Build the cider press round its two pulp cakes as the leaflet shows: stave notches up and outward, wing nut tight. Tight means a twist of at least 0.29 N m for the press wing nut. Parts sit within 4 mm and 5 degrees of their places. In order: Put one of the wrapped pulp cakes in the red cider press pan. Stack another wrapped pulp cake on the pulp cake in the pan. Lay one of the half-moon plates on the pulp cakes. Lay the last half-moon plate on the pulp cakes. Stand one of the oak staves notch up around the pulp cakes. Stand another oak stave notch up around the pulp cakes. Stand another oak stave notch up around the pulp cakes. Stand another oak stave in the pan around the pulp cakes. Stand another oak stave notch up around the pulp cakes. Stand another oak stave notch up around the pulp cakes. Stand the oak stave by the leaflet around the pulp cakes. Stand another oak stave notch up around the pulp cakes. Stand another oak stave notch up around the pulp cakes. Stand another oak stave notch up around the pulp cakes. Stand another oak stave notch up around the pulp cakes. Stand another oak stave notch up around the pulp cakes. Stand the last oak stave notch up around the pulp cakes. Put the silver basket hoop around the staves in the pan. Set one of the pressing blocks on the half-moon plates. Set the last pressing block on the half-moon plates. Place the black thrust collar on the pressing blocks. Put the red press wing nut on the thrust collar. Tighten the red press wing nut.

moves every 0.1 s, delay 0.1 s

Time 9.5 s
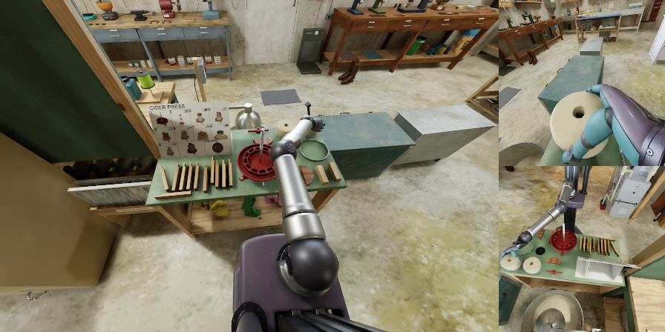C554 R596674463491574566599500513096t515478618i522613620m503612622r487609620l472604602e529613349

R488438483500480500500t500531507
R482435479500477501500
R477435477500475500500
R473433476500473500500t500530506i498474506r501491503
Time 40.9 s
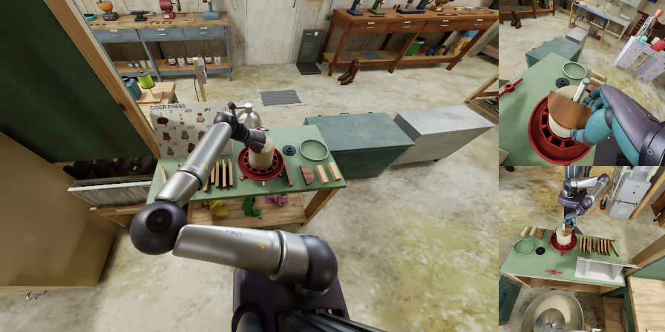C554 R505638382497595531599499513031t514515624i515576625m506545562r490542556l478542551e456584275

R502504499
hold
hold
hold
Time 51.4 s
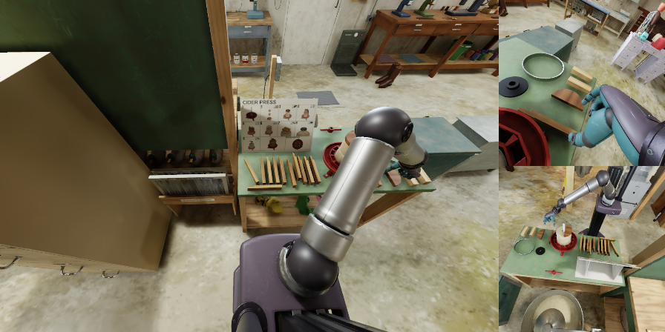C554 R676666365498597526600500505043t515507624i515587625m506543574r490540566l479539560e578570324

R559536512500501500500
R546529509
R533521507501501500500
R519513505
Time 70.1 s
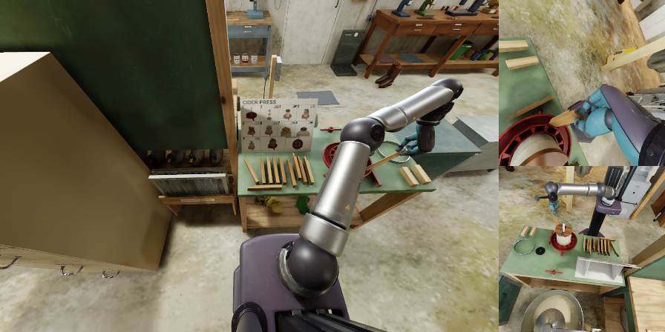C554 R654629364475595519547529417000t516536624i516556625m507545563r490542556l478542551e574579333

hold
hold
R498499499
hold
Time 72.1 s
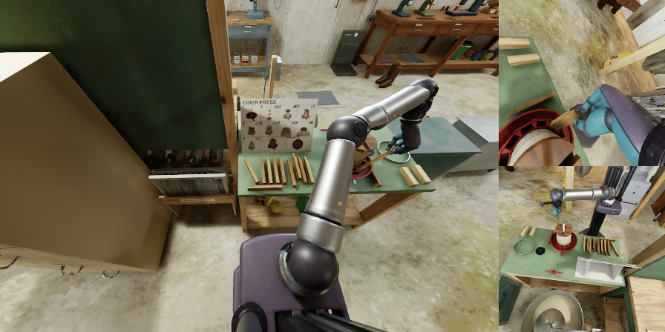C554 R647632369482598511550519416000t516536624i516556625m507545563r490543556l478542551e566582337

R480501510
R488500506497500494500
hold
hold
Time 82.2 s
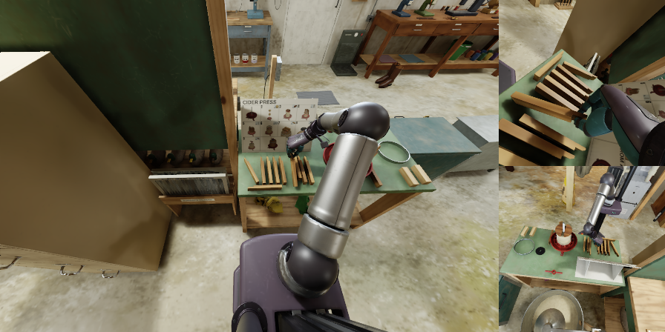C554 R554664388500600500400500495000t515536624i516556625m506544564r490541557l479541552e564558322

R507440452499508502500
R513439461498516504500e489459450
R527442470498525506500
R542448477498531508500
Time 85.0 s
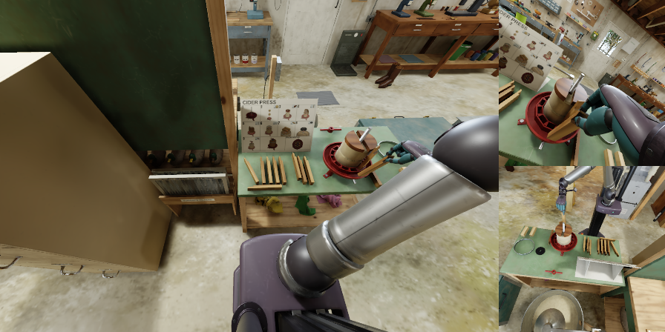C554 R637629356488593535501465594000t515539624i516554625m506545563r490543556l478542551e578543287

hold
hold
hold
hold
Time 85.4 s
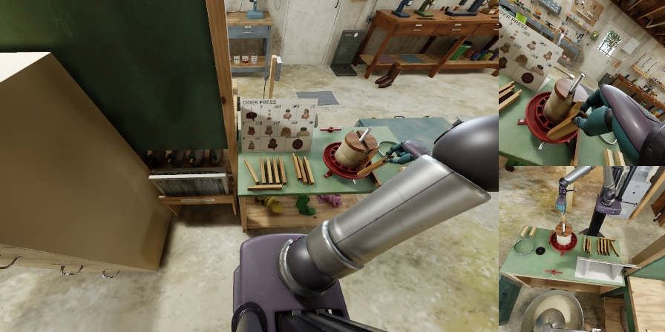C554 R637629356488593535501465594000t515538624i516555626m506545563r490543556l478542551e578543287

hold
R498501502504500502500
R497503505507501505500
R496505507510501507500
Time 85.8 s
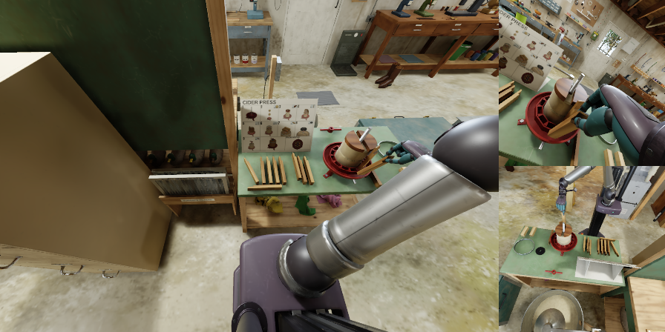C554 R637629356487592536502464593000t515537624i516556626m506545563r490543556l478542551e579543286

R496506508511502507500
R497506507509501505500
R497507506
R497506504
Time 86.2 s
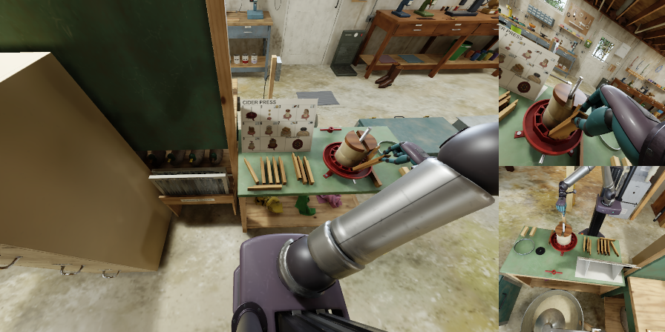C554 R636631359482587546506454589000t515537624i516556626m506545563r490543556l478542551e583546286

R499505501
R504503495
R508501491498500500500
R504498497493501497500
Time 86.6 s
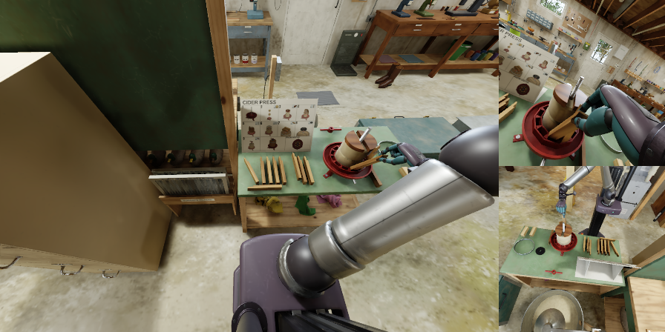C554 R636633360481586547506453588000t515537624i516556626m506545563r490543556l478542551e584547287

R495496508488502494500
R486495520485502492500
R482497524484502490500
R483499526485502490500t503509498i502490497
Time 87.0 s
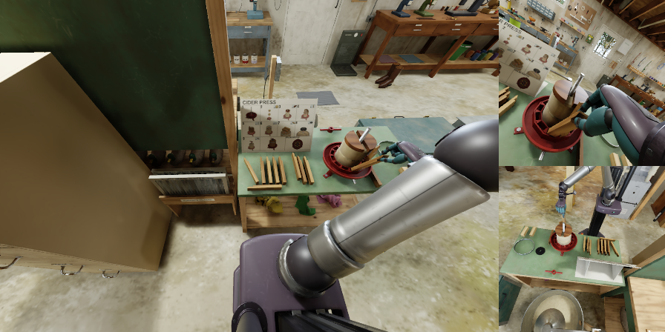C554 R635633362487592536505464593000t515537624i516556626m506545563r490543556l478542551e578544289

R484501526486501491500
R488501519490501494500
hold
hold
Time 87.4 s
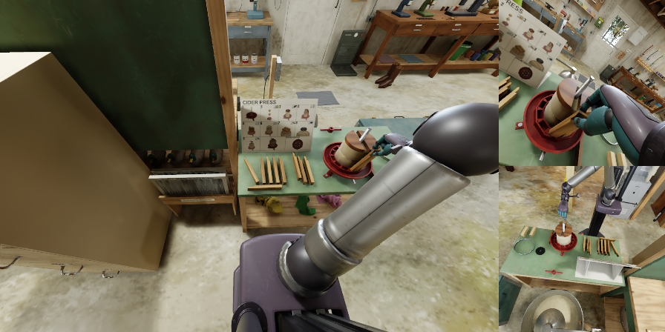C554 R631633368495597524504477597000t516537625i517556626m506545563r490543556l478542551e572542293

hold
hold
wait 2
R496501506497500498500
R494504512495500496500t501507498i500492497
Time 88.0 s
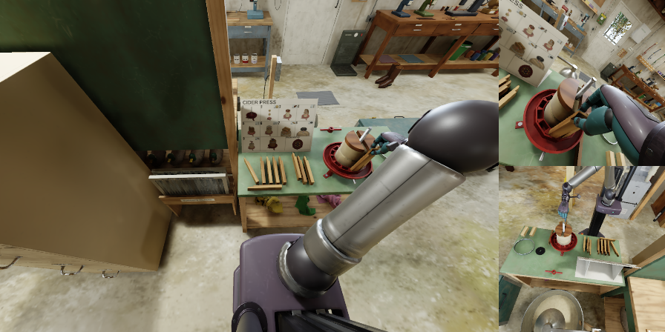C554 R631633369496598522504479598000t516537625i517556626m506545563r490543556l478542551e571542293

R493505513495500496500t500502499i500497499
R496505508t500499500i500501500
Rt501497500i501503500
Rt501495500i500505500
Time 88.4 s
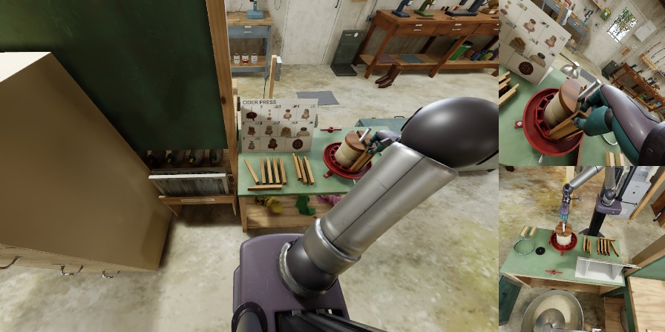C554 R629635373500599517503483599001t515536625i516557626m506545563r490543556l478542551e570542296

Rt500494499i499506499m500498503r500499502l500498504
Rt499497500i499504500m500499503r500498506l500499503
Rt499500500i499501500m500499507r500499504l501498506
Rm500500504
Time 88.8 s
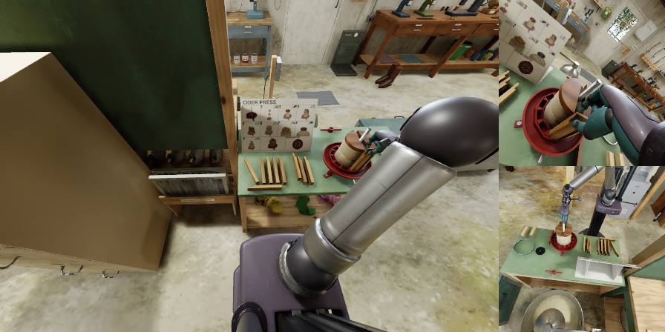C554 R629635373500599517503483599008t515530624i516563626m506544565r490541560l478540554e570542296

R499495499r500500502l500500503
R499488499m500499504l500500502
R497478499500498500500r500500502
R494468500499496500500r500500502
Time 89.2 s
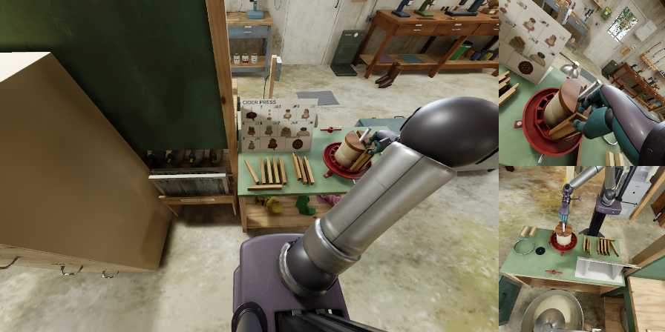C554 R629634373500599517503483599006t515532624i515562626m506543570r490541562l478540558e570542295

R481472503499490500500m500500502r500500502l501500501
R461488509498483500500m500501502r500500502
R443509513498476500500t500499500i500501500
R433523516497472499500r500499501
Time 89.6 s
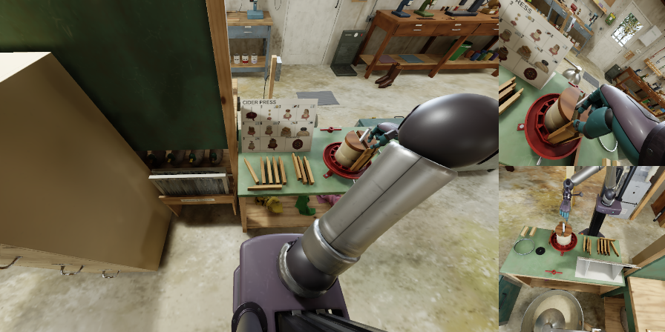C554 R625626374498599516495484599006t515532625i515562626m507543573r490541564l479539559e566540294

R430529516497471499500r500499501
R429531516497471499500t500499500
R429532516497471499500
R429532516498470499500e496510523
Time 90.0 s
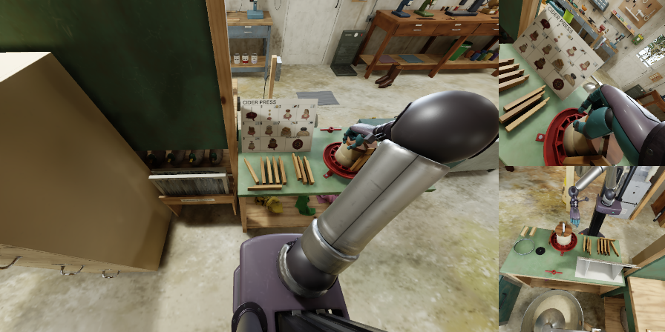C554 R600636380495599511461488591008t515531625i516563626m507543574r490540566l479539559e565541298

R430533516498470499500
R429533516498470498500
R430532516498471498500
R429532516498471498500
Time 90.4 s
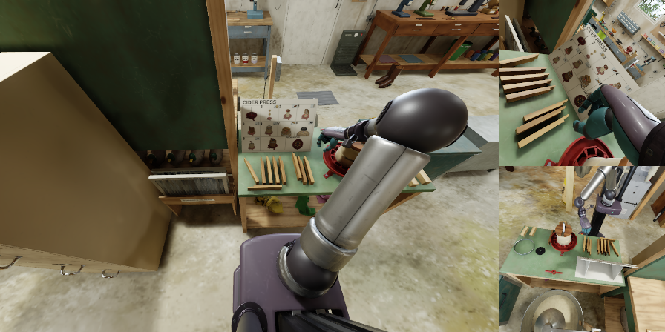C554 R578646385494600506434491574008t515530625i516563626m507543574r490540566l479539559e563545306

R430532515498471498500
R429533516499471498500
R429532516499471497500
R429532516500471497500
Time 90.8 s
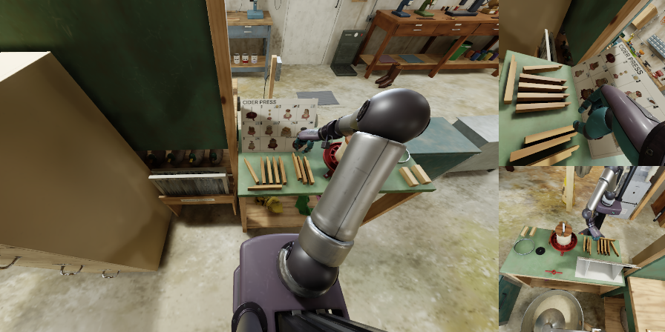C554 R559656389495600503415494553008t515530625i516563626m507543574r490540566l479539559e562549314

R429532516500470497500e478528539
R430532516500471498500e474531539
R433531515500472498500
R439528513500475498500
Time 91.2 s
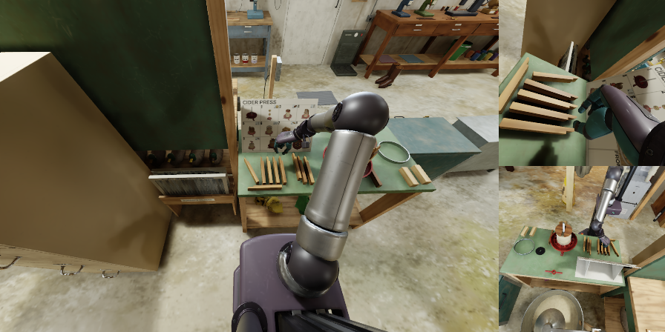C554 R536666395498600501403498523008t515530625i516563626m507543574r490540566l479539559e556558325

R449523510500480498500
R462517508500487499500
R475511505500493499500
R487505502
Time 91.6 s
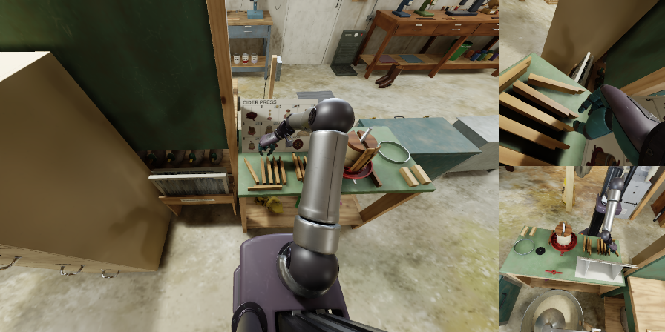C554 R519675398500600500400500499008t515530625i516563626m507543574r490540566l479539559e548567334

R494502500
hold
hold
hold
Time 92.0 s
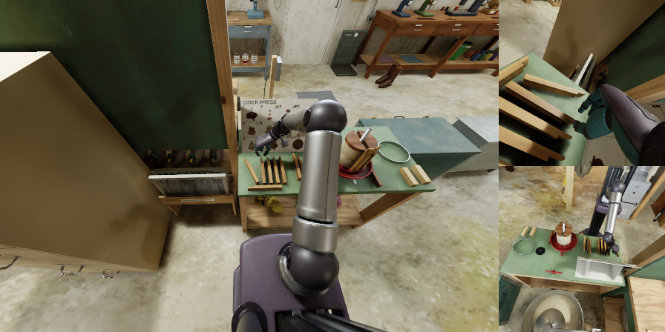C554 R515676399500600500400500497008t515530625i516563626m507543574r490540566l479539559e546568336

hold
hold
hold
R501499499
R502499499
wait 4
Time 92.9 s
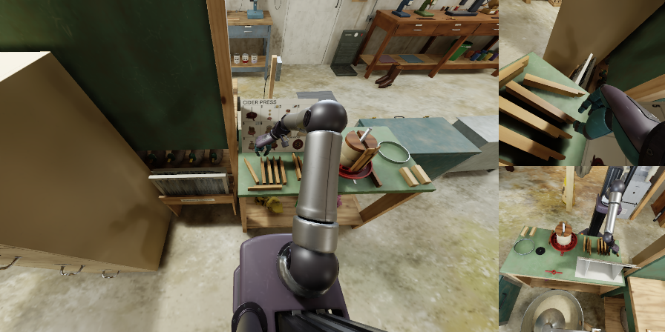C554 R516676399500600500400500497008t515530625i516563626m507543574r490540566l479539559e547568336

R505499499
R511499499
R518500500500500501500
R523500500
R522500500
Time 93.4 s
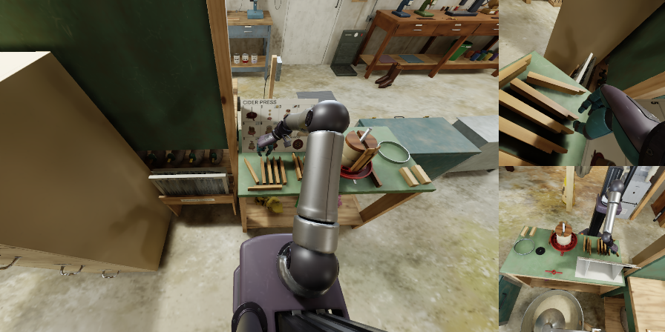C554 R519676399500600500400500497008t515530625i516563626m507543574r490540566l479539559e548569336

R518500499
R511499499
hold
hold
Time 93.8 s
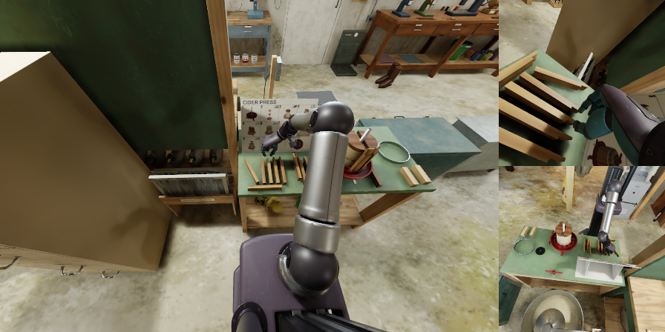C554 R524676399499600500400499497008t515530625i516563626m507543574r490540566l479539559e551569336

hold
R501500499
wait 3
R500506499
R499514499
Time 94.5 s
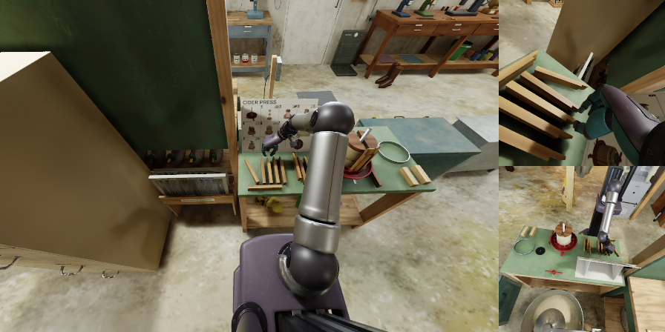C554 R525677399500600500400500497008t515530625i516563626m507543574r490540566l479539559e551570336

R499523499
R499527499
R500524499
R500519499t500506500i500493500
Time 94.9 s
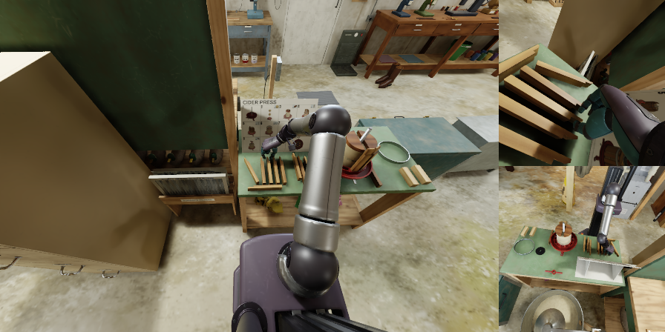C554 R524684399499600500400499497008t515530625i516563626m507543574r490540566l479539559e552574338

R501511499
R500507499i501492500
Rt500505500i501492499e497503502
R500501499t500501500i501496499
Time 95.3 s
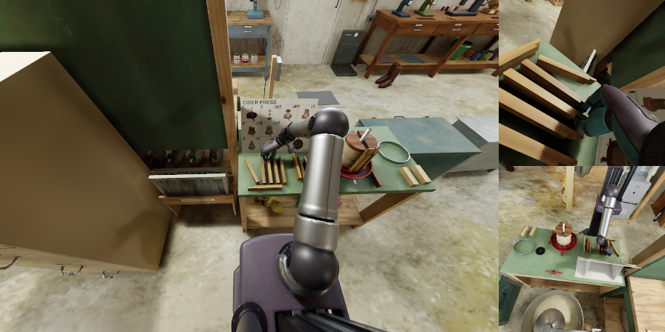C554 R524687399499600500400499497000t515535625i516557627m507543574r490540566l479539559e552576339

Rt500506498i501493497m500500499
Rt501510496i502489496m500500497r500500497l500500498
Rt501513495i502487495
Rm500500497r500500497l501500497
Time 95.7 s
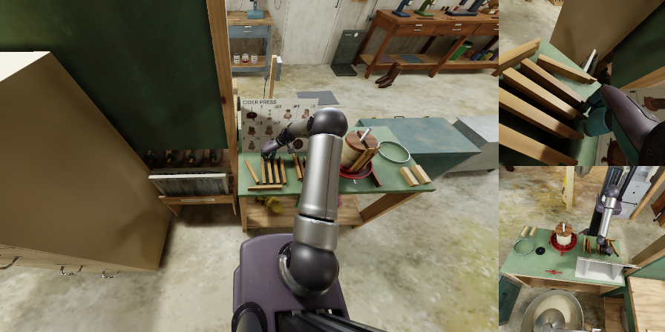C554 R524688399500600500400500497000t515536624i516555626m507544572r490540564l479539558e552576339

R500496499t501511497i502488496m500500497r500500497
R500492499t501510497i502489496m500500497l501501498
R500484498m500500497r500500497l500500498
R501475497i502490497m500500497l500500498
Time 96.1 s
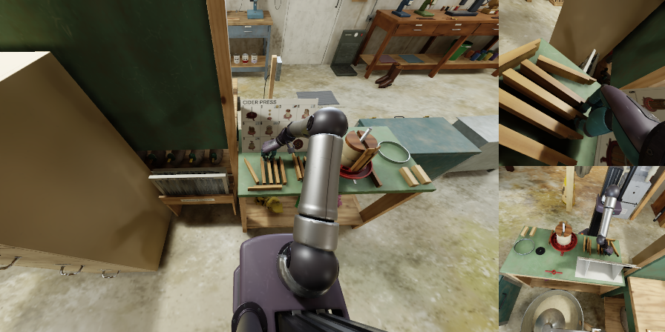C554 R524687399499600500400499497000t515536624i516555626m507544569r490540561l479540555e552576339

R501465493t501510497m500500497r500501497l500500498
R501456489m500500497l500501498
R501448480m500500497r500501498l500501498
R501443470r500501498l500501498e494453465
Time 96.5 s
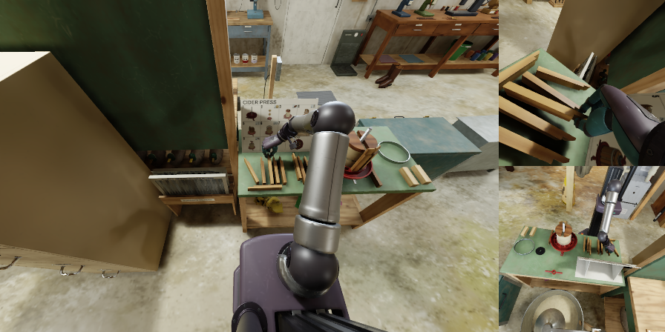C554 R524674397499600500400499497000t515536624i517555626m507544565r490541558l478540553e551566333

R502441459m500501498
R502441450
R504441450500505501500m500501499r499501499l500501499
R507441457499513502500
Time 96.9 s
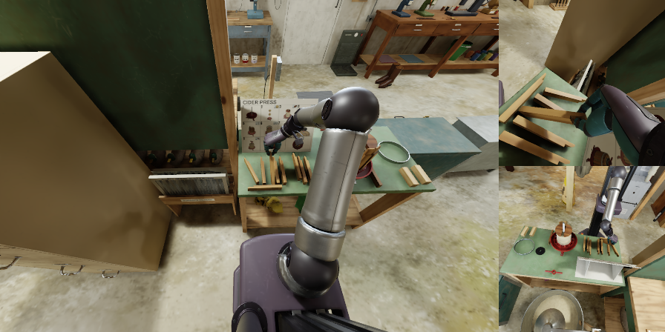C554 R525655383500600501400500497000t515536624i517555626m507545563r490542556l478541551e550549318

R516445467498522504500
R529451476498530506500
R541459481499534507500
R549464483499536507500t503509497i501491496r500501500
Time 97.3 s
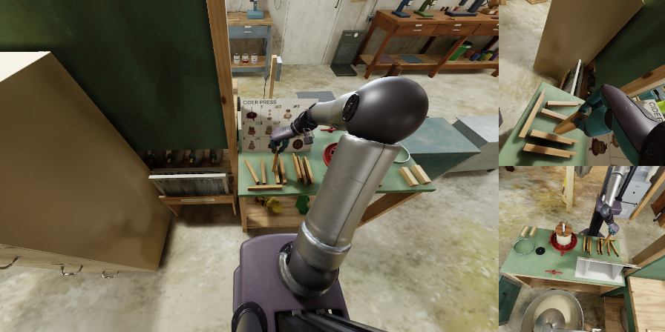C554 R530640375495600500402496520000t515536624i517555626m507545563r489542556l478542551e549540304

R553468483500537507500
R554470483501537507500
R556473483502537507500
R557477483503537507500
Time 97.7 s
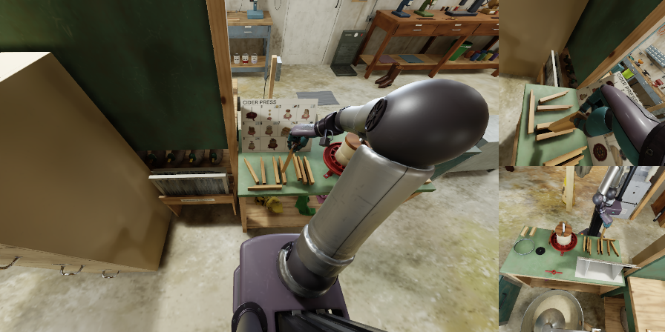C554 R546630370488599504419488557000t516536624i516555626m507545563r490543556l478542551e549534290

R558482482504537507500
R559486481504537506500
R560491481505537505500
R560495481505537505500
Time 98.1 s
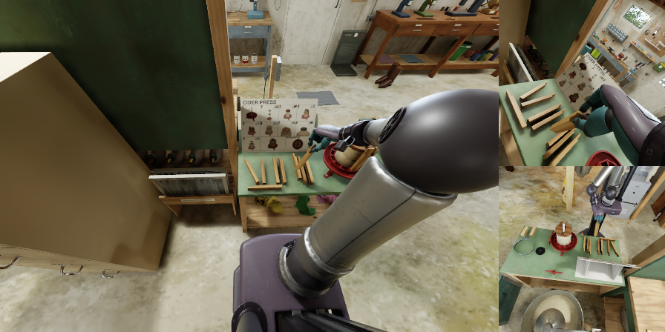C554 R565624365484598513449480584000t516536624i516555626m507545563r490543556l478542551e547531280

R560498481506537505500
R560500480506537504500
R559500480506537503500
R559500481506537502500
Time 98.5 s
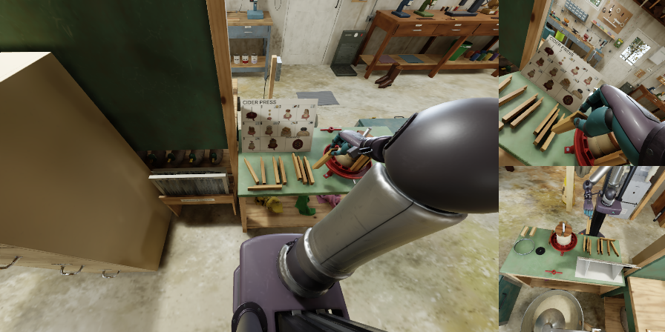C554 R584624360487596526488473595000t516536624i516555626m507545563r490543556l478542551e545530275

R558500482507537501500
R557501483507536501500
R553502485506534500500
R548505489505531499500
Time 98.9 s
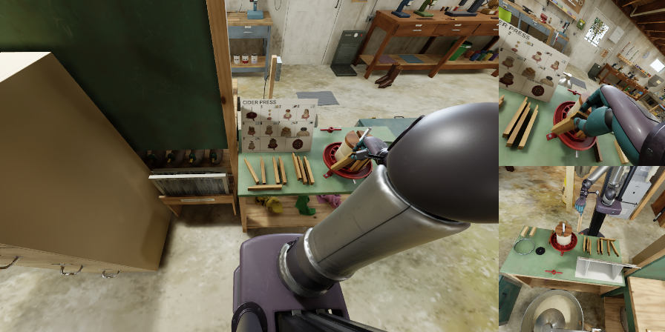C554 R603624355497593536526466590000t516536624i516555626m507545563r490543556l478542551e545529273

R540508495504524499500
R530512502
R520513507
R512512509
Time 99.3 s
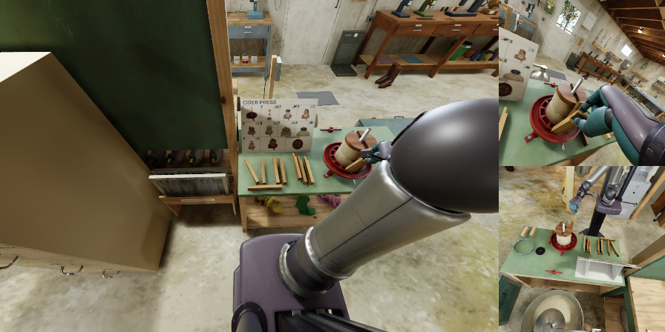C554 R616627355507592539548462579000t516536624i516555626m507545563r490543556l478542551e549530276

R506508508
R502504505
hold
hold
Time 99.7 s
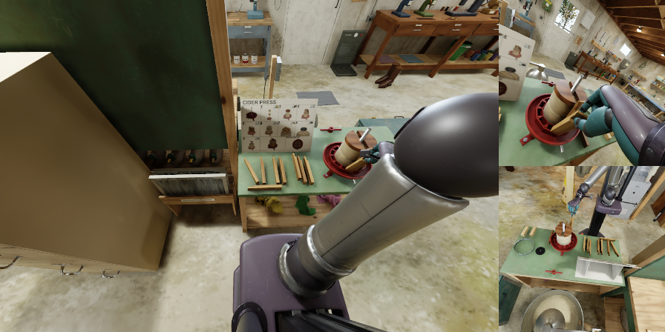C554 R618629357507592539548462579000t516536624i516555626m507545563r490543556l478542551e551531279

R499499499500501500500
hold
hold
hold
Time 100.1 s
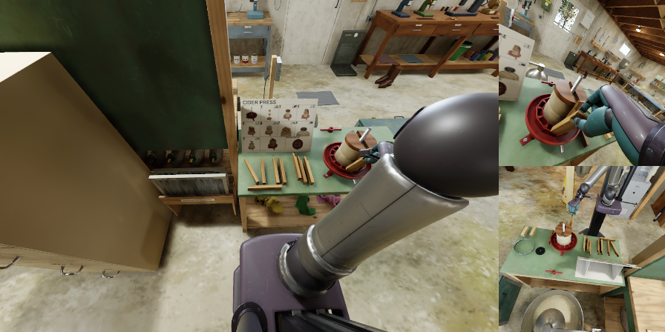C554 R618629357508592539549462579000t516536624i516555626m507545563r490543556l478542551e551531279

hold
hold
hold
R500500500
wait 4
R504501506503494503500
R508504512505489507500
R509507514504489507500
